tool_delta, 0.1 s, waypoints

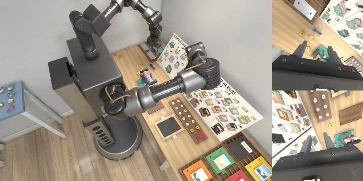R 313 816 588, 0 100 0, -95 0 -32, 40. L 113 828 919, 0 100 0, 77 0 -64, 70. Base. Camera 1027, -3 84 54, 100 4 0

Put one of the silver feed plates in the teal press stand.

R500500500500500500500 L534464508500500544500 B500500500
